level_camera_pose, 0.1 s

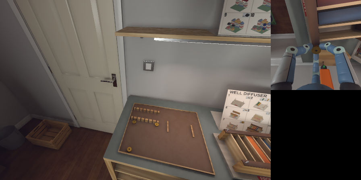R 806 582 170, 0 100 -2, 70 1 71, 22, tips 0 -18 146, 16 10 146, -17 10 146. Base. Camera 1574, 0 60 80, 100 0 0
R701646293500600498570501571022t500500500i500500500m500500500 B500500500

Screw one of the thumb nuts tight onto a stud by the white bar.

R701646293500600498594501535007t500507497i490495495m510493495
